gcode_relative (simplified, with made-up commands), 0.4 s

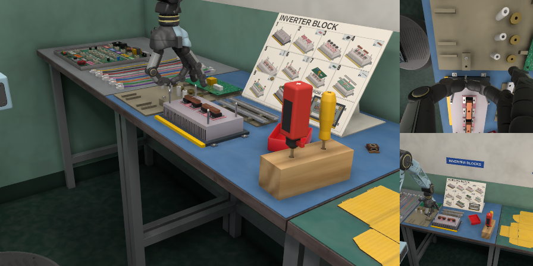R 634 -113 80, -1 0 -100, 99 -14 -1, 1, tips 0 -15 158, 30 99 174, 0 10 160, -30 99 175. Base. Camera -87 -1140 457, 58 71 -40, 78 -63 0

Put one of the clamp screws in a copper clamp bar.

G91 G1 X-0.8 Y-70.0 Z23.3 A0.0 B-0.2 C-8.7 S0.0
M100 (index) 0.0 -2.3 1.2
M100 (ring) 0.0 -3.4 1.0
